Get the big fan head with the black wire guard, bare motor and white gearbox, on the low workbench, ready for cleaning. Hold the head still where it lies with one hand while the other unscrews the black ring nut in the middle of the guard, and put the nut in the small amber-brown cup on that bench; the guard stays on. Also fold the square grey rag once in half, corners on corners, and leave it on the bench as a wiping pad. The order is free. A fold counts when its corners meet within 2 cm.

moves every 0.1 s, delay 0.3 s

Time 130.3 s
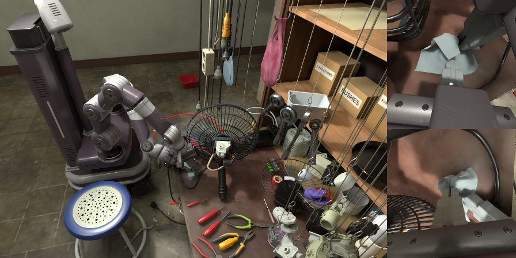C540 R502715441542591505410542486002e426619455 L498723448587540473470499404000e418651502

hold
R497499502500504500500 L498501500500496500500
R494499504501507499500 L496501500500492500500
R493499505501507499500 L494501500501491500500
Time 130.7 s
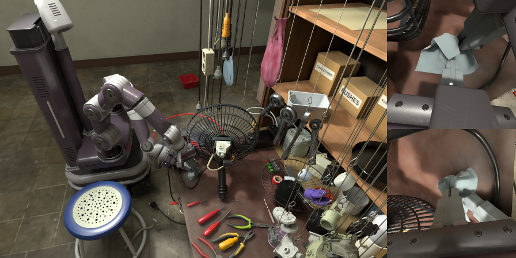C540 R502715441542591505410542486002e426619455 L498723448587540473470499404000e418651502

R493500505501507499500 L493501500501491501500
R493500505500507500500 L494501500500490501500
R494500504500507500500 L494501500500491501500
R496500502501505499500 L495501500501494500500
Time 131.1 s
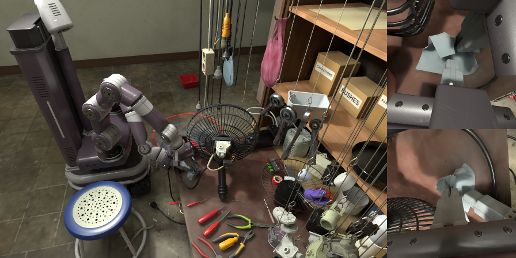C540 R499715442543590502410543495002e424618457 L497723447590540484482500402000e416653499

hold
R499499501500500500500
hold
R500499500
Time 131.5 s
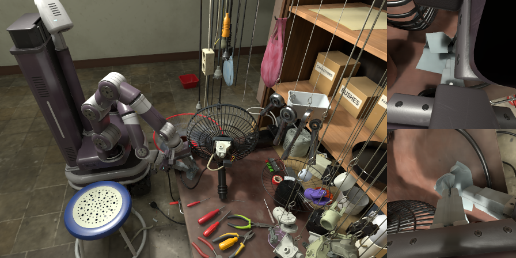C540 R497715443544590500410544502002e422617458 L495723447591540492491500400000e415655496

R500499500
hold
hold
hold
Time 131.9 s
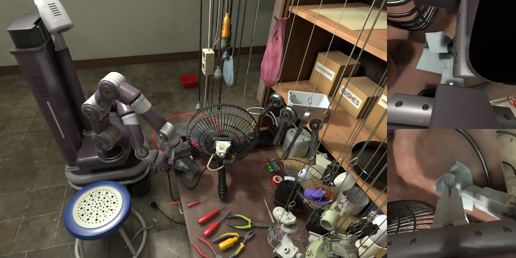C540 R497715443544590499410544502002e423617458 L495723447591540492491500400000e415655496

hold
hold
hold
hold
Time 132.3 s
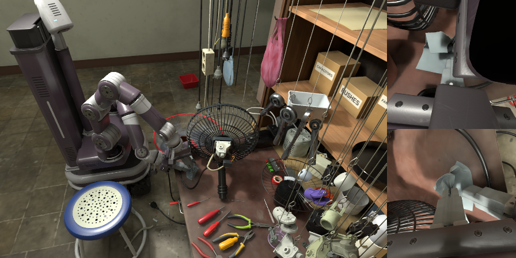C540 R497715443544590499410544502002e422617458 L495723447591540492491500400000e415655496

hold
hold
hold
hold
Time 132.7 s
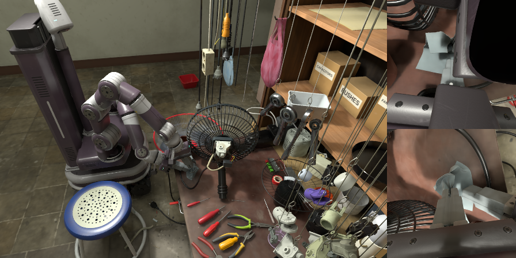C540 R497715443544590499410544502002e422617458 L495723447591540492491500400000e415655496

hold
hold
hold
hold
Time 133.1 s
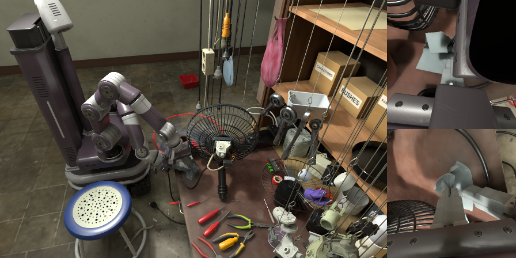C540 R497715443544590499410544502002e422617458 L495723447591540492491500400000e415655496

hold
hold
hold
hold
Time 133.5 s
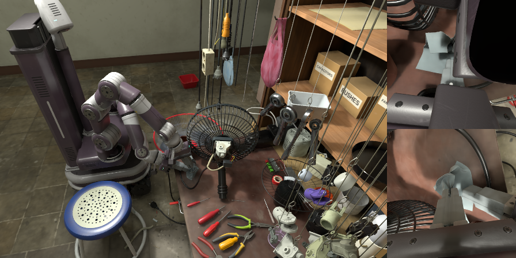C540 R497715443544590499410544502002e422617458 L495723447591540492491500400000e415655496

hold
hold
hold
hold
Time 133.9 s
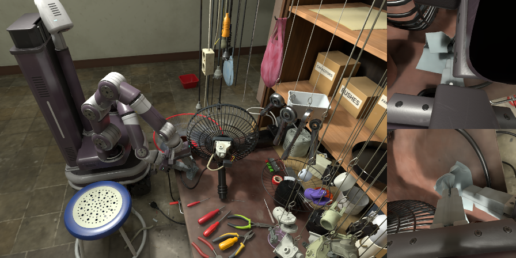C540 R497715443544590499410544502002e422617458 L495723447591540492491500400000e415655496

hold
hold
hold
hold
